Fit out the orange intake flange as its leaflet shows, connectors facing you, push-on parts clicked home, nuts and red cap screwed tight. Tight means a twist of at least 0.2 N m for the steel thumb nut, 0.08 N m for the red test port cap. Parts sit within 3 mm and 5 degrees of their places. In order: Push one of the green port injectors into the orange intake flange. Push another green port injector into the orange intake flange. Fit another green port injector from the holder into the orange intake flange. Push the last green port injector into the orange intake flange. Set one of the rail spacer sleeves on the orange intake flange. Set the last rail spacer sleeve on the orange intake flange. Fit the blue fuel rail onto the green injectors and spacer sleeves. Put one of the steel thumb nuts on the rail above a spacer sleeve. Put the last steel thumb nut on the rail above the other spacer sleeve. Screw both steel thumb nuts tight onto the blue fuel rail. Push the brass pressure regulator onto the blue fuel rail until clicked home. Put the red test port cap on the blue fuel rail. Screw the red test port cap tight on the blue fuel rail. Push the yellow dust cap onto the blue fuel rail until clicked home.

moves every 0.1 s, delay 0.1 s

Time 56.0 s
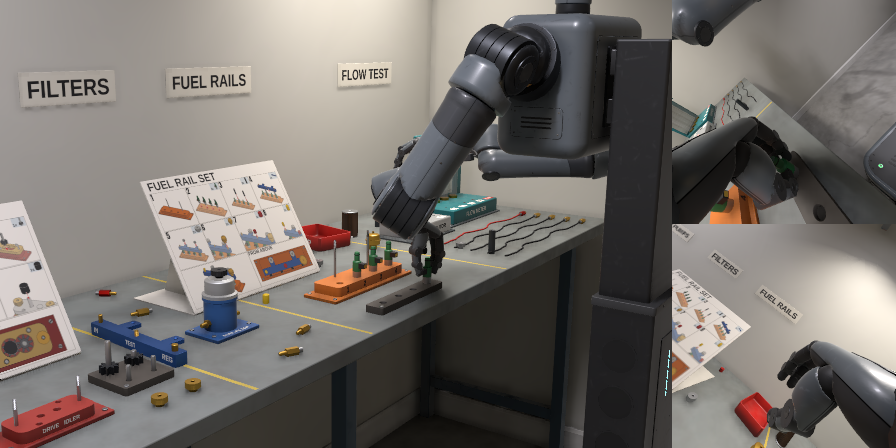C513 R547586757445579527429439536040t517518623i526575625m506575625r487540567e675566713 L551629696499600500426499433024t517473623i525434624m506433624r487460564e528574594

L498473499500493500500t503468488i499517494m500516493r500500497
L497469499500487500500e506502490
L494470498500483500500t504466487i499517494m500518493r500500497
L491474497500482500500t505462483i498519493m500520491
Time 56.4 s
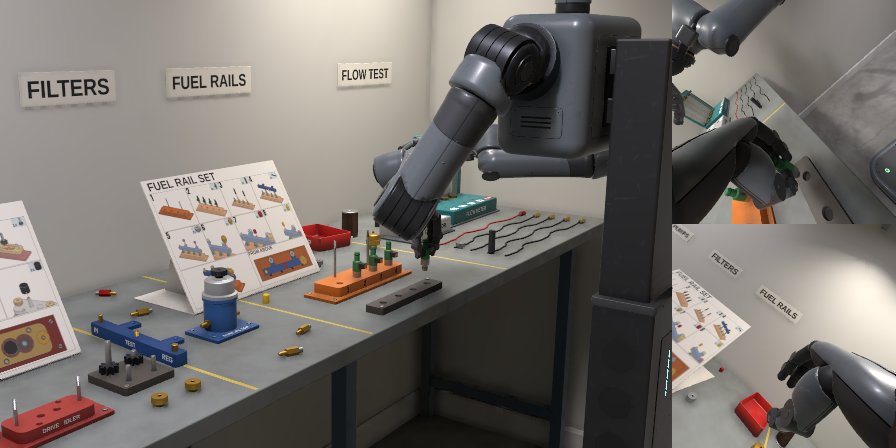C513 R547586757445579527429439536040t517518623i526575625m506575625r487540567e675566712 L550618696499600500436499423023t516473623i525435624m506433624r487460561e528574591

L487482496500482500500t506458479i498522491m500522489r500500497
R500500500 L483490496500482500500t507457478i498523491m500523489r500499497
L480496495500481500500
L479499495500481500500
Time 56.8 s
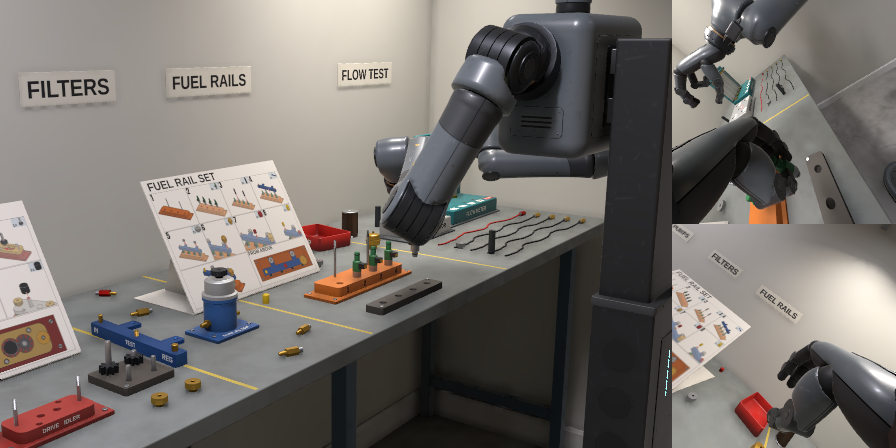C513 R547586757445579527429439536040t517518623i526575625m506575625r487540567e675566712 L543611694499600499460499409022t516472623i525435624m506432624r487459558e531575586

L480500495500482500500m500524488r500499499
L480500495500482500500
L479500495500482500500
L479500494500482501500
